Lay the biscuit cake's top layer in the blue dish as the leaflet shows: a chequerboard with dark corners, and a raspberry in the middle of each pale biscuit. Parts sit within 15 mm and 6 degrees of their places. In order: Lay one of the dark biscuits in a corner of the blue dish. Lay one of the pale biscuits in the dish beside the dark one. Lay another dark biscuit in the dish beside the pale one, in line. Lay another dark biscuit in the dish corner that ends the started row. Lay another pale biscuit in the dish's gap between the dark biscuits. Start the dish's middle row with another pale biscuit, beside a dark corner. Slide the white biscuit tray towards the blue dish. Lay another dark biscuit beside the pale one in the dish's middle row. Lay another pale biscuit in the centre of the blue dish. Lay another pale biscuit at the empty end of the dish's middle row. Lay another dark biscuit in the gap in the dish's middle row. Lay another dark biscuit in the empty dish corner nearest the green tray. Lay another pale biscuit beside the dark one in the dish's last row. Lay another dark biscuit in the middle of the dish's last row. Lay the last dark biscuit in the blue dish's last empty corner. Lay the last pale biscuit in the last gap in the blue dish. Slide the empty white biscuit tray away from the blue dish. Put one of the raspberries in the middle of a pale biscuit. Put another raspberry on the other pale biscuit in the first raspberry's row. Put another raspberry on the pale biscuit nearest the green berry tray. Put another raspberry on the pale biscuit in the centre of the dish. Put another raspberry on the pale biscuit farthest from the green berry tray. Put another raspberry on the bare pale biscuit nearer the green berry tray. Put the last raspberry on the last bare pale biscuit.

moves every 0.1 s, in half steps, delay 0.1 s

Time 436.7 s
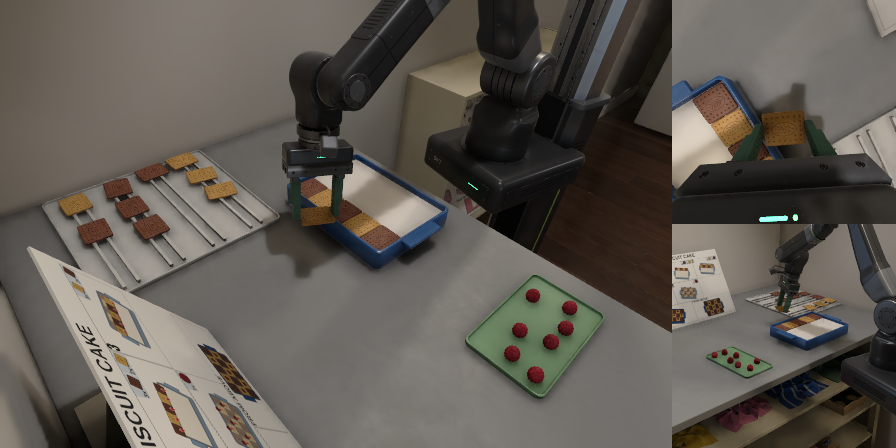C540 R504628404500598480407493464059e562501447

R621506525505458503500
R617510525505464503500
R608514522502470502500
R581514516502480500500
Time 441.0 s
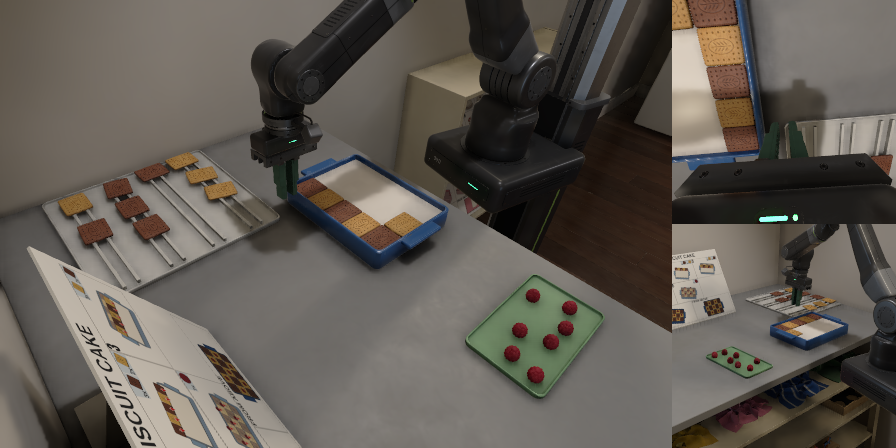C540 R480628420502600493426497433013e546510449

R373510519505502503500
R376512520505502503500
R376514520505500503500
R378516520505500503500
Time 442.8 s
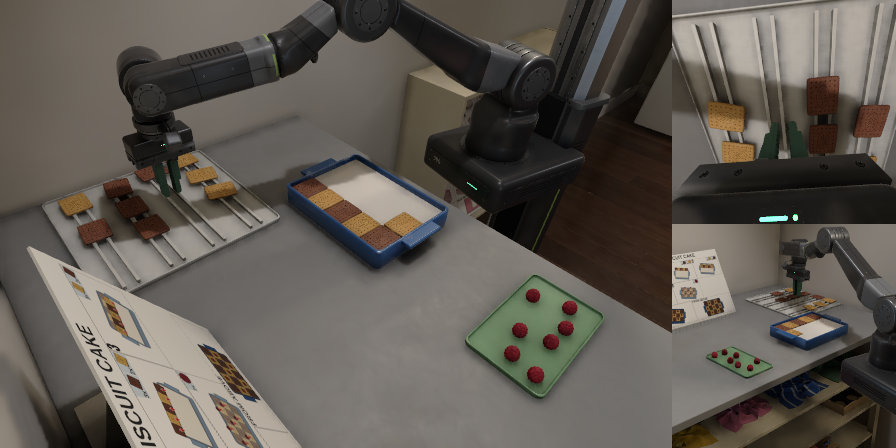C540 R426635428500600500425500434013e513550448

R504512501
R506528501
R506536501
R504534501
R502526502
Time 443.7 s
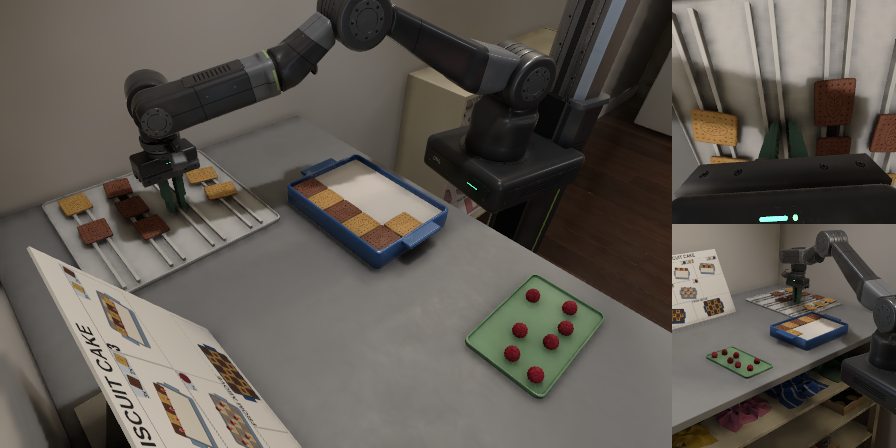C540 R426645428500600500425500434013e511554447

R502498500500500500487
hold
hold
hold
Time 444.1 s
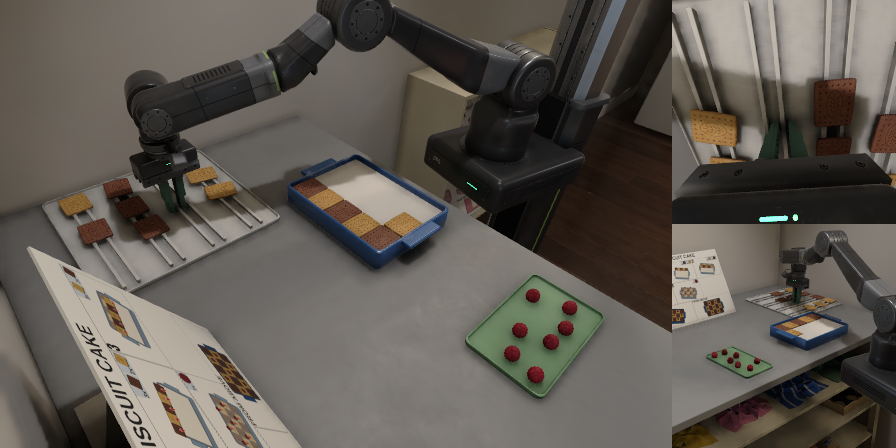C540 R426645428500600500425500434005e511554447

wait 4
R508498497
R515498492
R528498484
R539498476
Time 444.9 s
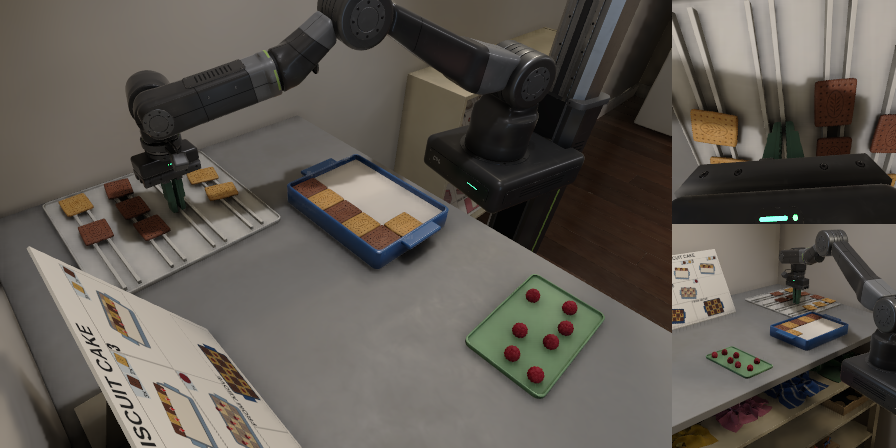C540 R427645427500600500425500434006e512553447

R548498471
R552498468
R556498466
R554498466
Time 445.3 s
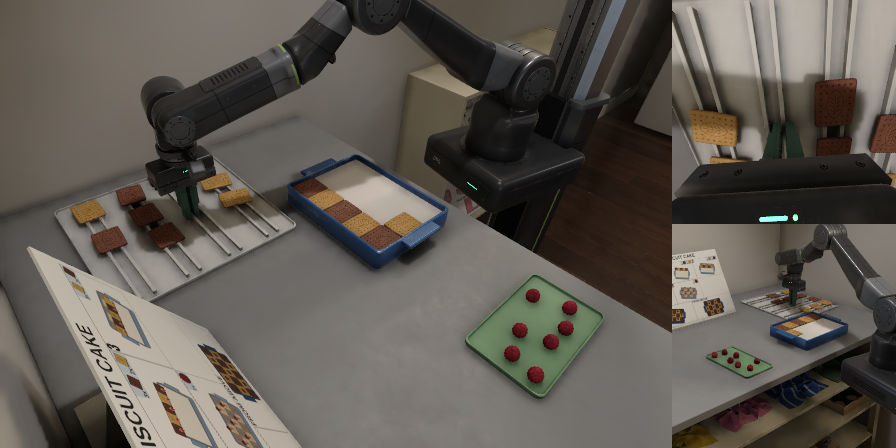C540 R438645420500600500425500434006e519543443

R550498468
R543498476
R532498481
R519498489
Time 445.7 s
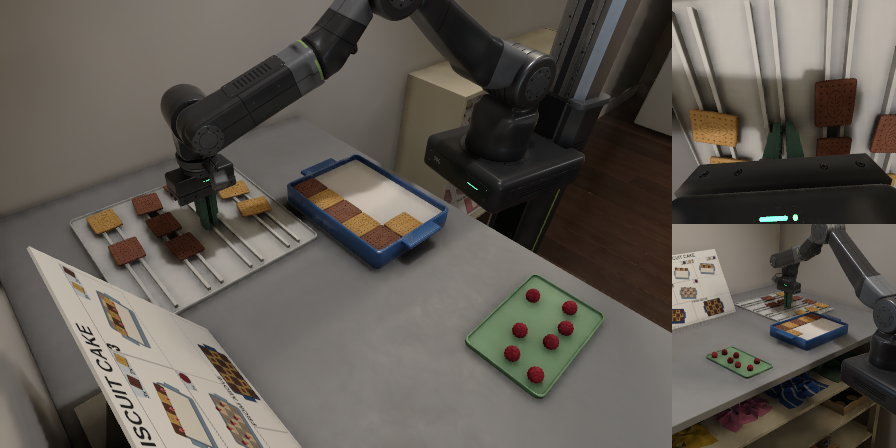C540 R448645414500600500425500434006e524538440

R509498495
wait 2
R502498502500500500510
R502498502500500500508
hold
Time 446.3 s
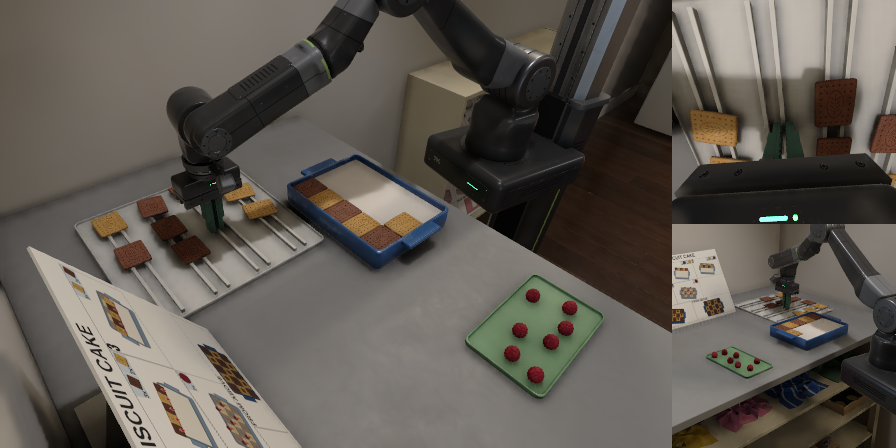C540 R449645413500600500425500434006e524538439

hold
R502498500
hold
hold
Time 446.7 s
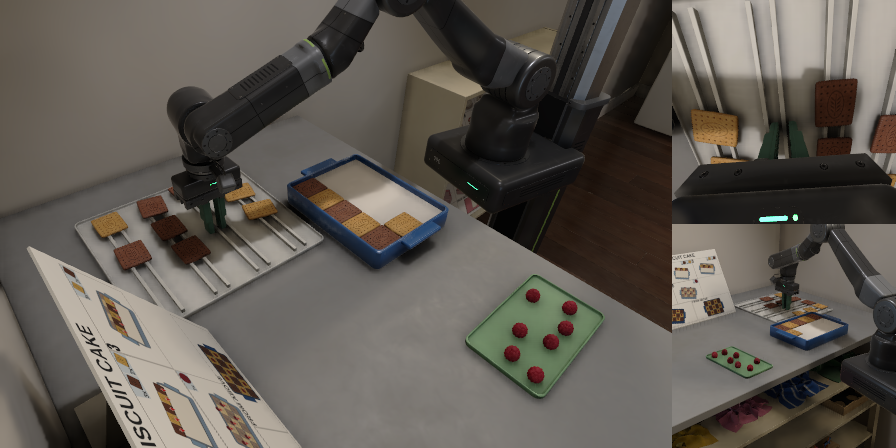C540 R449645413500600500425500434014e524538439

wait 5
R501500504
hold
R502498502
hold
hold
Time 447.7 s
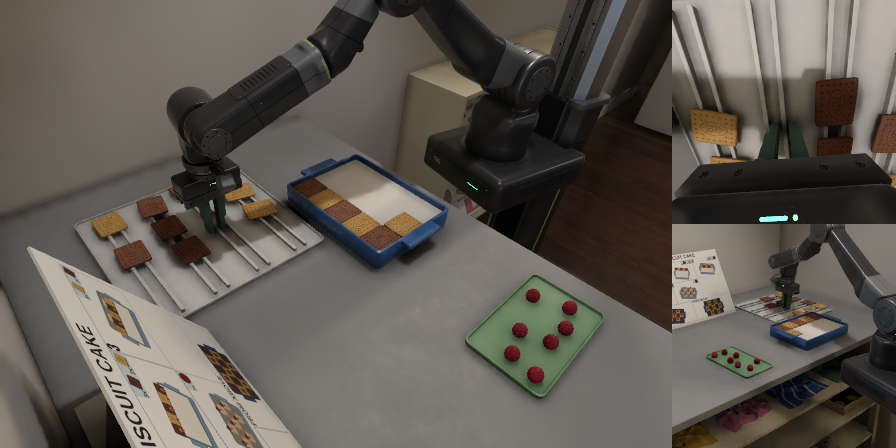C540 R449645413500600500425500434014e524538440

R498478498500502500500
R493460495498510498540
R479454483493538497540
R464462473487564494540
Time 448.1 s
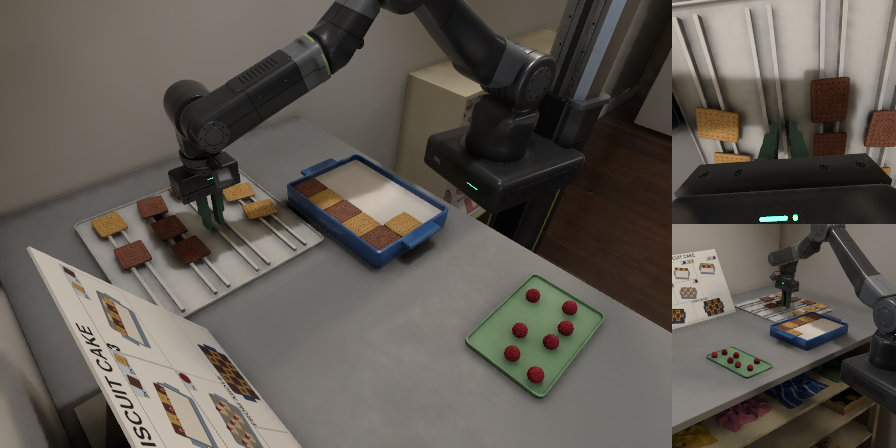C540 R448641412501600500423500436014e525537440

R455474466485578492540
R452484465483582494537
R450492465482584499500
R448494465482584501500
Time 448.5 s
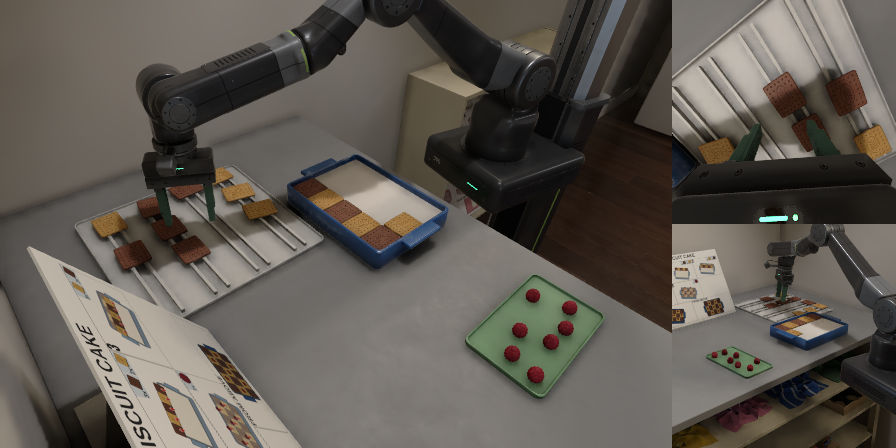C540 R439635405502599488401500485072e520543440

R446498463482584505500
R444502464483582507500
R442502464483580509500
R442504466485576510500
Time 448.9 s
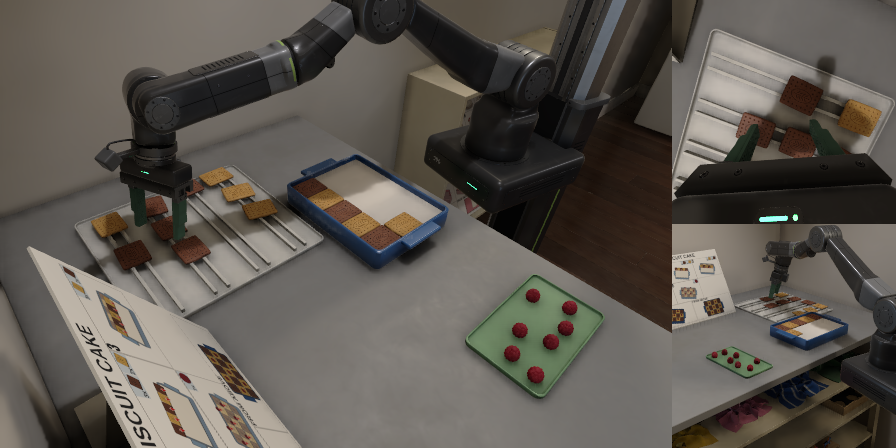C540 R426635397487597478414500552072e517551439

R453504470491556509500
R467506479495534507500
R482502488497516505500
hold
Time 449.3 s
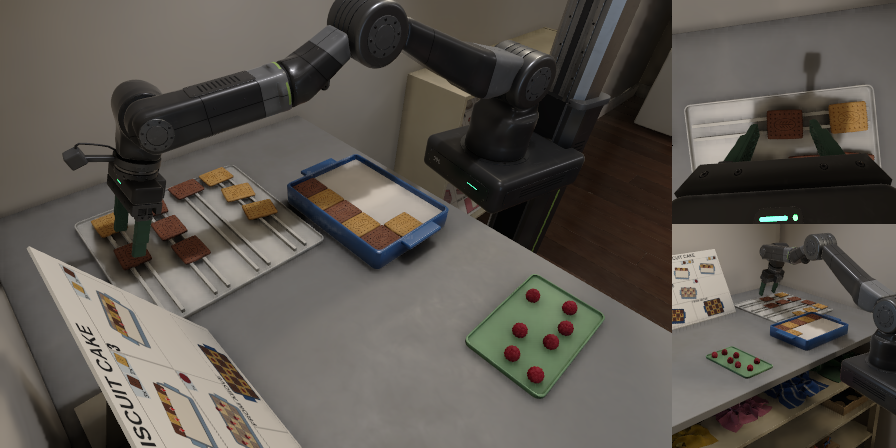C540 R416636391474594479439501579072e516558435

hold
hold
R502514502
R503528504500502502500
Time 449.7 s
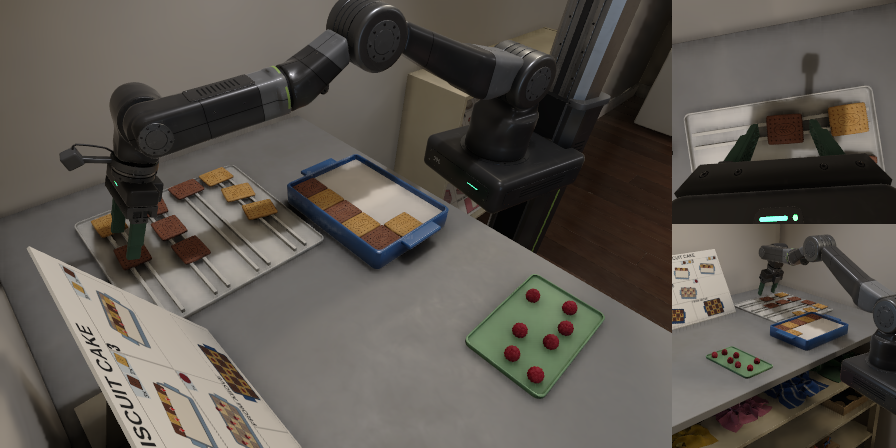C540 R416636391473594479439500579072e516558435

R503530504
R504520501500500500500
R502510500
R502504502
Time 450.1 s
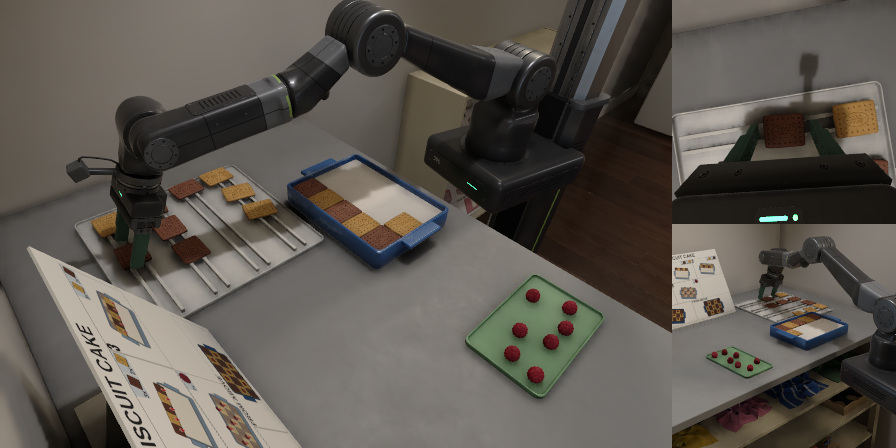C540 R416642391473594479440500580072e516560435

R502500502
hold
R502498500500500500485
hold
hold
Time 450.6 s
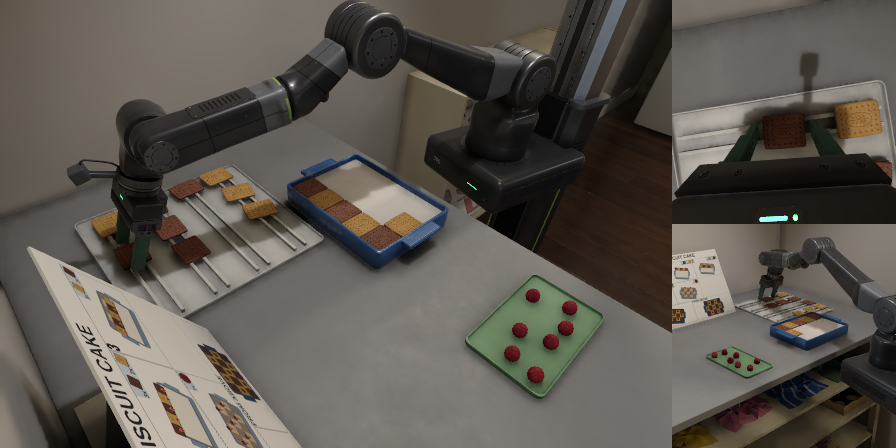C540 R416643391473594479440500580072e516560435

hold
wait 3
R502498502500500500497
hold
hold
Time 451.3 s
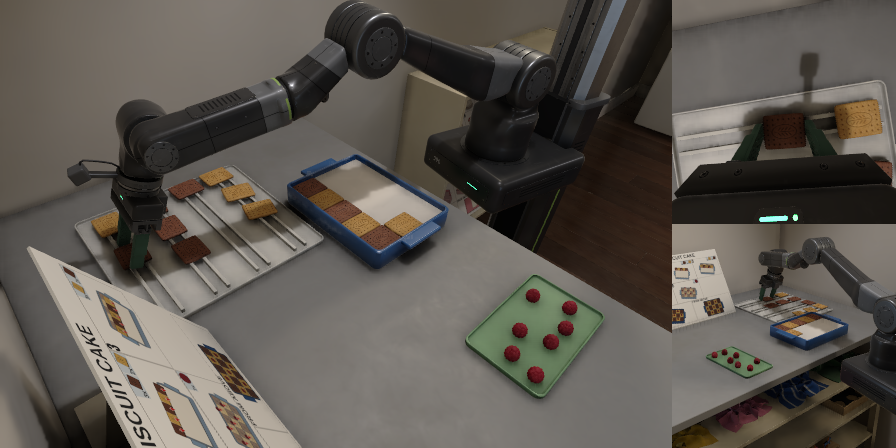C540 R416643391473594479440500580059e516560435

R509480505500502500500
R523464507500508500500
R557452516500522500500
R591456525498536500500
R612462532498546500500
